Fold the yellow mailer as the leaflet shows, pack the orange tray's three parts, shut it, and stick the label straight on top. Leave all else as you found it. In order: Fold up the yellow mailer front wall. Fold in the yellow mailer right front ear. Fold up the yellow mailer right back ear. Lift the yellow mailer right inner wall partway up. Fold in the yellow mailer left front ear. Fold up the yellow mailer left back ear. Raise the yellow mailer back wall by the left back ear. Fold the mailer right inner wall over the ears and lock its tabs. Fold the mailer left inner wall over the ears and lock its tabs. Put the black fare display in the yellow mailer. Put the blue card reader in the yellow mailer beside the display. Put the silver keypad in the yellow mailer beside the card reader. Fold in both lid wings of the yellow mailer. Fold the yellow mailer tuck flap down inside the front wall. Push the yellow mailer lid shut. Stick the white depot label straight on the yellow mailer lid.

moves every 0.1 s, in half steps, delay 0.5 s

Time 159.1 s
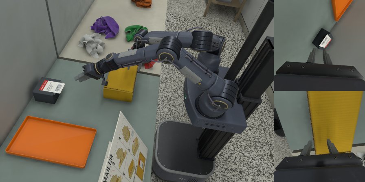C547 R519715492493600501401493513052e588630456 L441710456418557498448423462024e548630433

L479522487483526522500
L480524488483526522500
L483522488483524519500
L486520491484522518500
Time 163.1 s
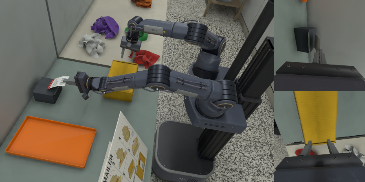C547 R504701504487599502402487513052e579627467 L431704452405522522479402505000e540642410

L600486546501496501500
R503498500 L604492547
L602498546501496501500
L600506546
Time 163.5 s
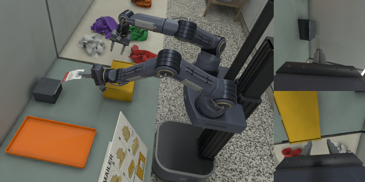C547 R488697510481598503403481513052e570631475 L451699461404522519478402505000e547628413

L601512547500496500500
L600516546
L600520546500496503500
L598522544
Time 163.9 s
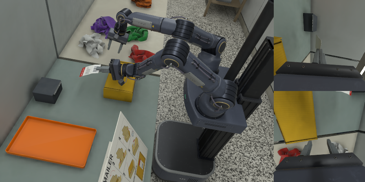C547 R487696511479598502403479513052e570631476 L473697470404521517479402503000e552621419

L597522543500498500500e509516569
L581516536500498500500
L562512527500498500500
L534506515500498500500
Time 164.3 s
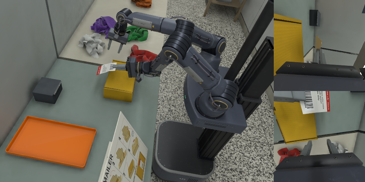C547 R487696511479598502403479513052e570631476 L494700479403521515479402503000e553621430

L513502504
hold
hold
hold
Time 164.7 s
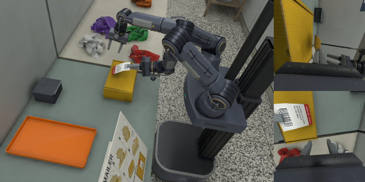C547 R487696511479598502403479513052e570631476 L512704487403521513479402503000e555624442

hold
R501498499
L501500499
hold
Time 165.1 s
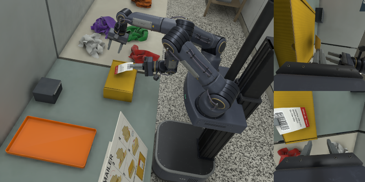C547 R487697511479598502403479512052e570631476 L513705488403521513479402503000e555625444

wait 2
R499522473 L501520499500506500500e482524493
R495546446 L503542497500514500500e469540491
R493560429e500528475 L501552496500516500500e466548491
R494560428e500528477 L503544497500514500500e473542492
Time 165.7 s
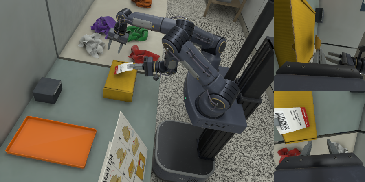C547 R487697511479598502403479513052e570631476 L513705488403521513479402503000e555625444

R497558436500500500500e498532477 L503526497500510500500e485526495
R497552450e496524487 L501508499
R498542474e493512501
R500534492e491510505
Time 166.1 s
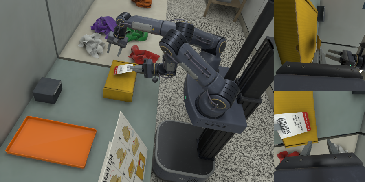C547 R486705502479598503403479513052e570635472 L513712487404521520479402504000e550632442

R503516500
hold
hold
R501508501 L503498500500500500512
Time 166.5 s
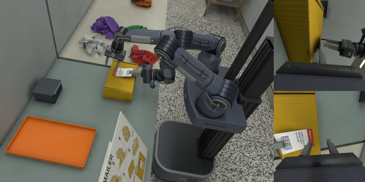C547 R484716491479598503403479513052e570639469 L513716487405521524480402505000e548635441

R501510501
hold
L503496500e495508491
Le493508490
